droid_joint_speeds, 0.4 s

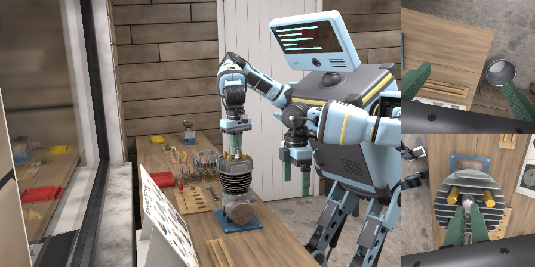R joints 157 24 -124 102 123 -70 153, 482 -121 294, 0 0 -100, 100 -3 0, 10. L joints 121 43 -83 102 95 -98 40, 507 207 263, 0 -1 -100, 34 94 -1, 110. Torso joints 401. Base. Camera 1253 959 672, -48 -84 -23, -86 51 -6

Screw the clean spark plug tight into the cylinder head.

[0.00, 0.00, -0.01, 0.00, 0.01, 0.01, 0.09, 0.77, 0.00, 0.00, 0.00, 0.00, 0.00, 0.00, 0.00, 0.00, 0.000, 0.000, 0.000, 0.000]
